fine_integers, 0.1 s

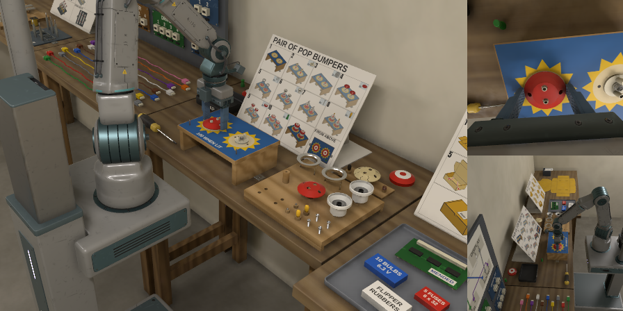R 412 71 69, 0 0 -100, -1 -100 0, 71. Base. Camera -474 -1009 821, 56 63 -53, 75 -66 1
41249,7083,6915,31391,-179,-76,7057,0,0,0

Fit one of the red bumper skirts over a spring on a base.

41243,7098,6906,31389,-163,-81,6642,-1,1,1
